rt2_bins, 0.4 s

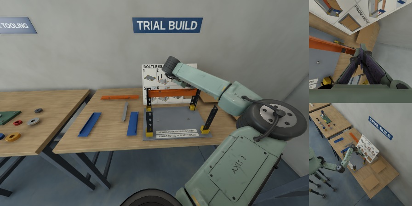R 801 -280 194, 38 -67 -64, 31 -56 77, 0. Base. Head -4 38. Camera 242 -6 507, 79 -6 -61, -7 -100 0

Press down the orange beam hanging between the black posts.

0 128 128 109 128 128 128 255 128 128 128 128 128
